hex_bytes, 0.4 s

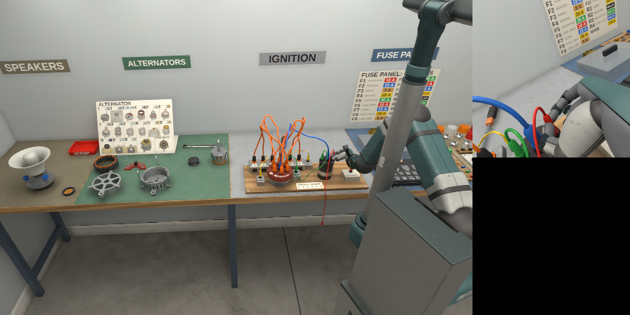R 441 902 1260, -67 50 54, 66 7 75, 0, tips 19 38 107, 19 57 110, 7 45 63. Base. Camera 1895, -1 58 81, 100 2 0

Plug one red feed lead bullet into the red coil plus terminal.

89682D814800800800FFF7DE73188B7D08E28918007E7853800800800
